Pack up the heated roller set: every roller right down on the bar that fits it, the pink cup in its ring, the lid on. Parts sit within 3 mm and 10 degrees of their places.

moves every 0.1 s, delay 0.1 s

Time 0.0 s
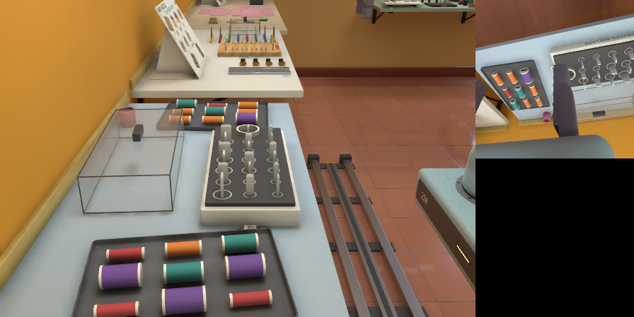C526 R576545528500600499499499400072e609468459

hold
R498496498
R495491494
R486491485500498501500
R475496474500494502500
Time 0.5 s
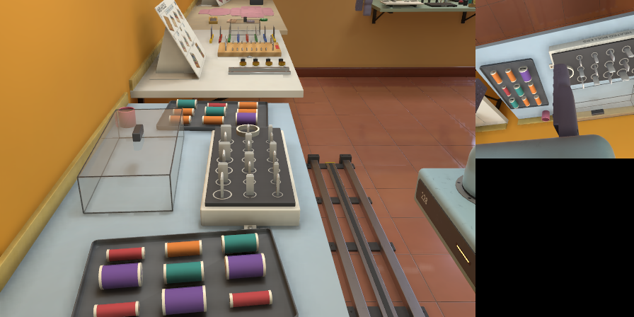C526 R575543526500600499500499400072e610468458

R467505465500490504500
R464512460499486506500
R463517459499484507500
R463520460499484507500
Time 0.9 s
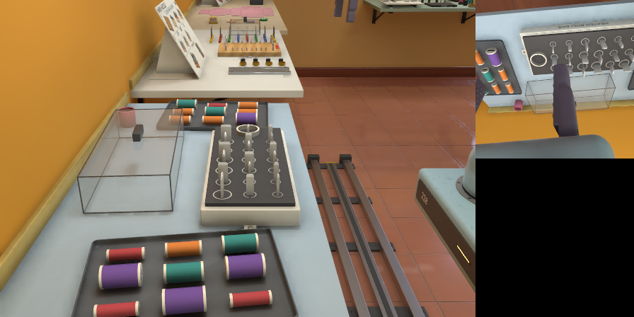C526 R561546511494600498517499401072e612467453

R464523461498484507500
R465525462497484507500
R465527462497484506500
R466529463497484506500
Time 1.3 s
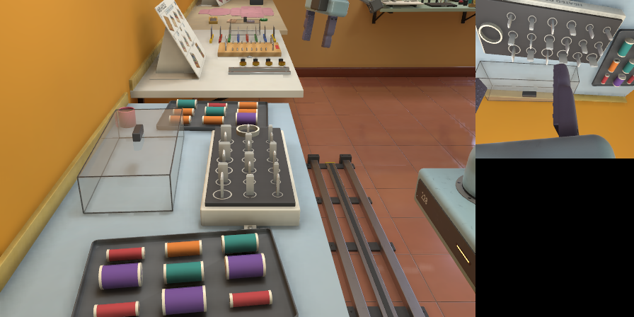C526 R544558491484598491543499410072e607467452

R469531466497485506500
R474533471498489505500
R481530479499493503500
R490523489
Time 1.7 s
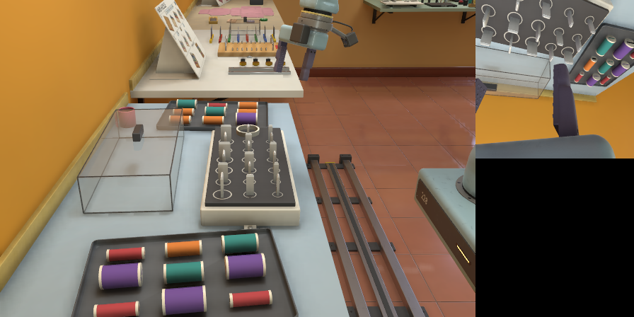C526 R533570479480597485558499418072e600469454

R496514496
hold
hold
hold
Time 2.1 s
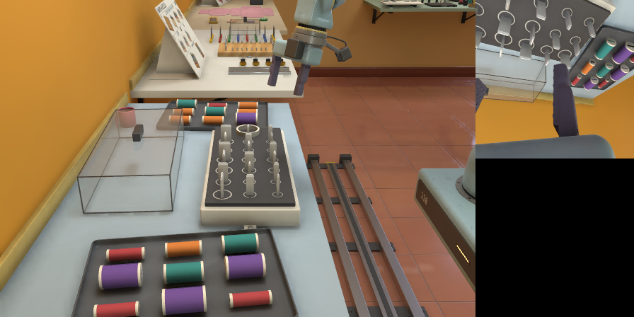C526 R532575477480597485559499419072e595471456

R500499499499500500460
R496495496499500500460
R490492491500500500460
R478496480500502501468
R467504470500504501500
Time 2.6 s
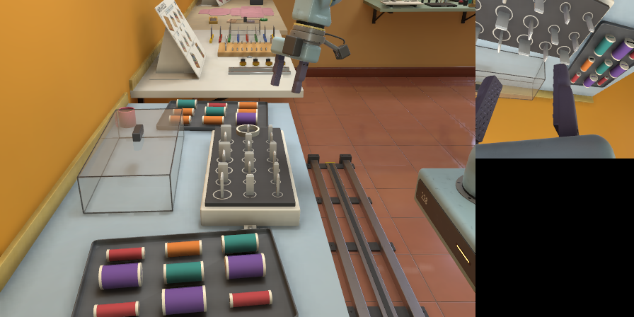C526 R530573475480597484559499419048e595471455

R460511464499506501500
R459516461498508502500
R458519461499509503500
R459521462499510503500
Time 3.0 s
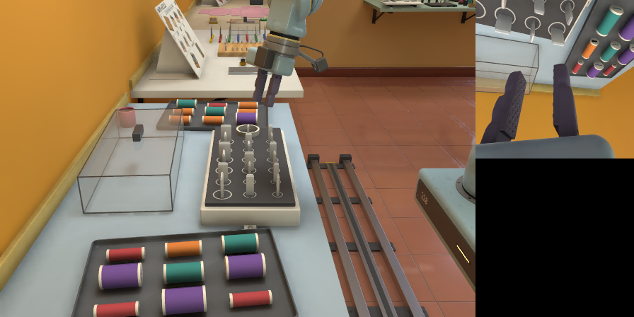C526 R514577460477596485551499414029e585474452

R459523462499510503500
R459524463499510503500
R460525464499510503500
R460526464499510503500
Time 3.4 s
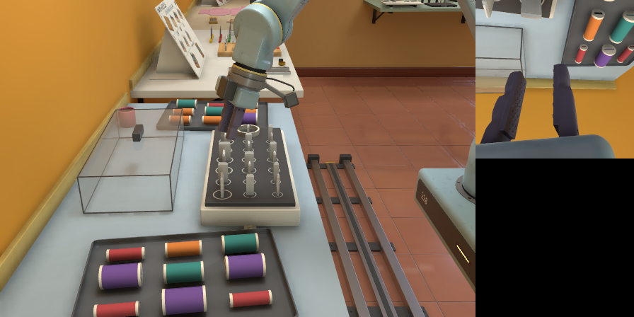C526 R496587444471595488538500408029e569482444

R460527465499510503500
R461528465499510503500
R462530465500510503500
R463532467500509503500
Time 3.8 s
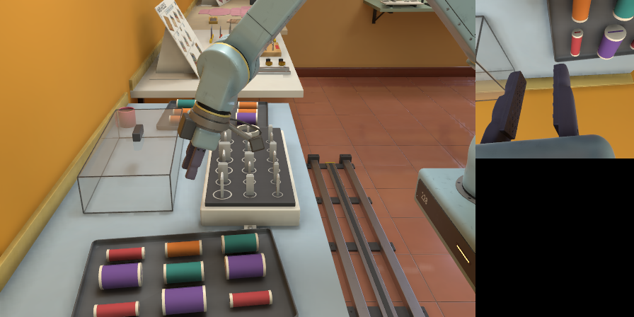C526 R479598428466593491524499403029e555494431

R466533470500507503500
R472532475500505502500
R482527484500503501500
R490519493
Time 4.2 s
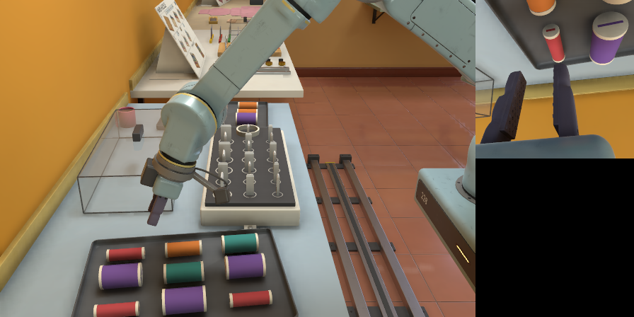C526 R465612414462592495513500401029e544510416

R496509499
R499503499
hold
hold
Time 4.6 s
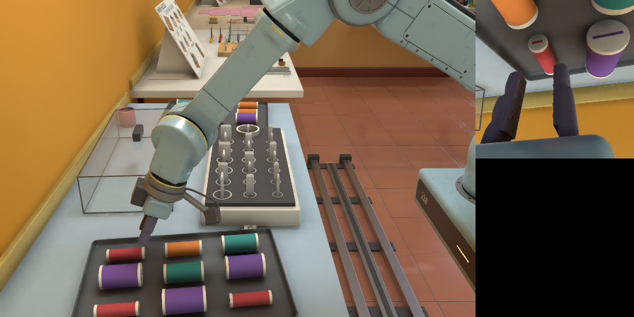C526 R462618412461592495512500401029e541515414

R498507501500500502500
R496514501500500503500
R496519501499500504500
R496519501499500504500
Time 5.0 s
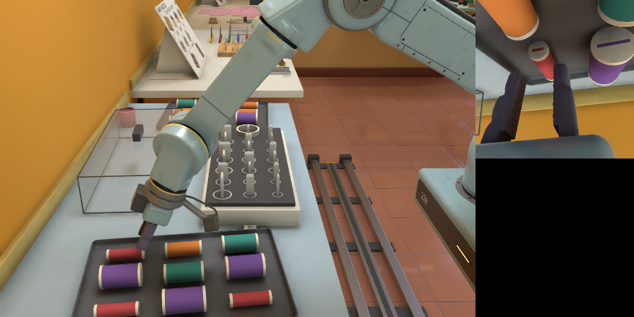C526 R461622412459591495512500401029e540517415

R496515502500500504500
R497511500
R499505501
R499502502500500501485
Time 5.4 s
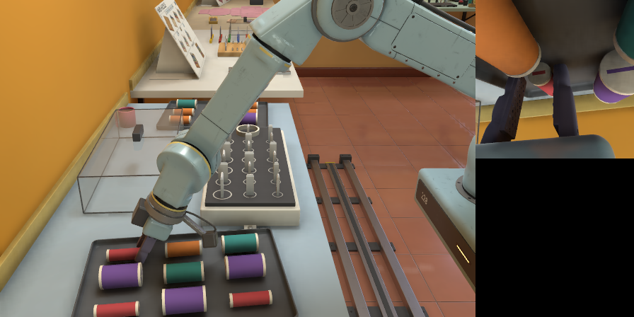C526 R460628412455589495512500401029e537521418

hold
hold
hold
hold
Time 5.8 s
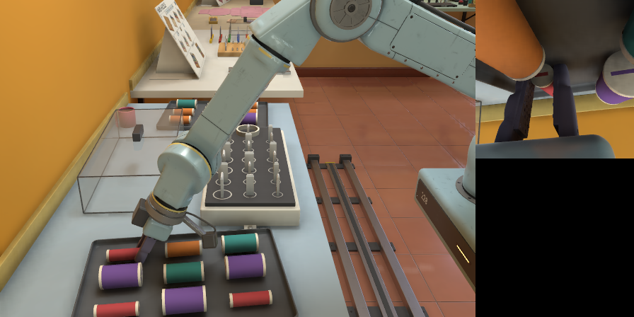C526 R459628413454589495512500401020e536522419

hold
R501499500500500500490
R502492501
R505482504500499498500
R515473511500494493500
R525469518502488488500
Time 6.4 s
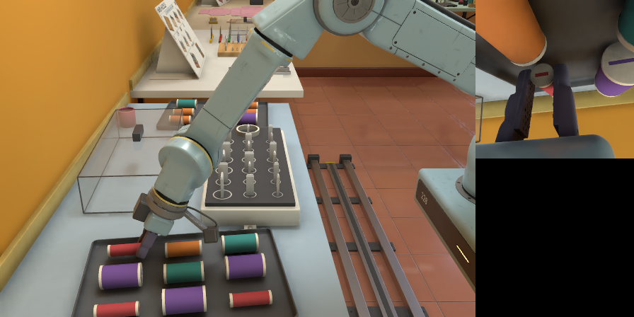C526 R461624414455589494513500401019e538518419

R530470522504483483500e514475513
R531475521506479478500e510484508
R530477522508477476500e506491505
R531478523510476476500
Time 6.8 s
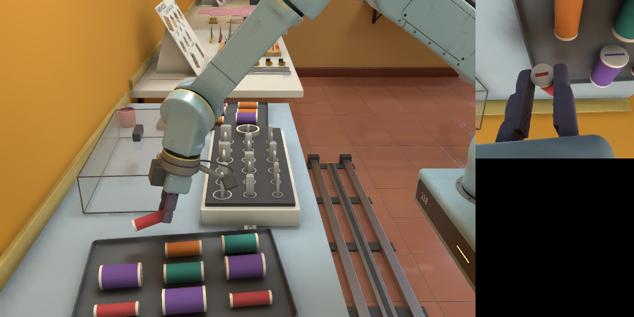C526 R472612422479597492536500407019e544508425

R531480523513476477500
R532480524515476478500
R532480525517476480500
R532481525519476481500
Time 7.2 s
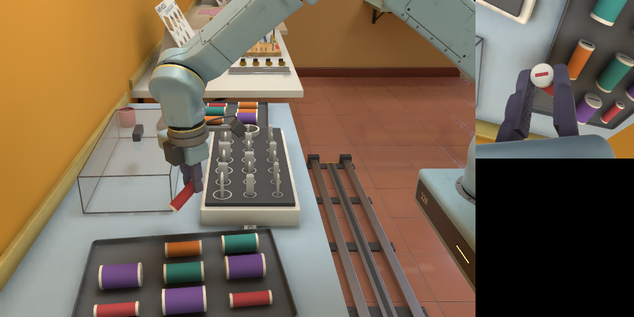C526 R487601434515598512569498428019e547504423

R533482526521475483500
R532483526522476485500
R533483527523476487500
R532484527525476489500
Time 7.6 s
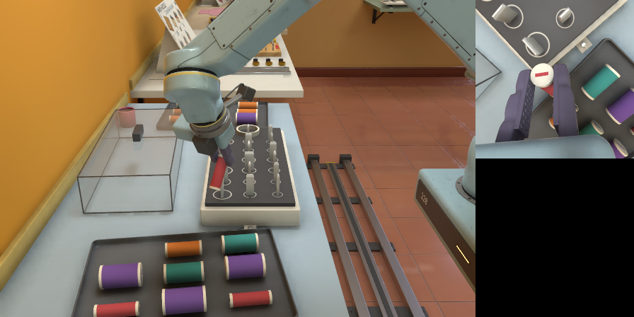C526 R500595444526586544588498452019e551501416

R532485527526476492500
R533487528525477494500
R536491530521480496500
R536496529516485498500
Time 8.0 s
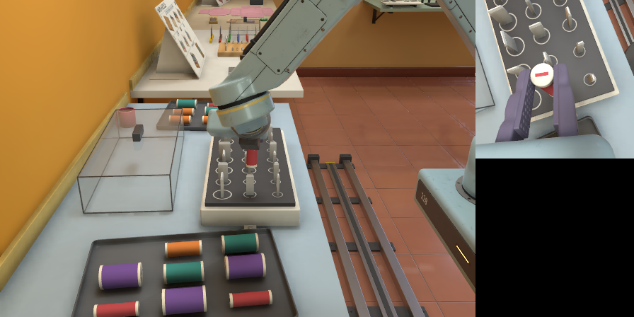C526 R514588456513560579599498485019e560497404

R525505519510491499500
R512513509
R504511503
hold
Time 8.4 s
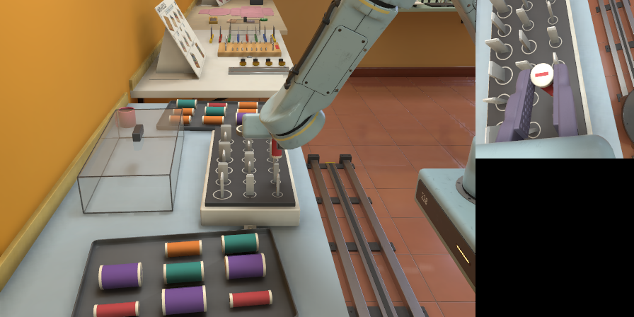C526 R524590465501547588600498500019e563498398

hold
hold
R499503500500500501500
R499508501500500502500
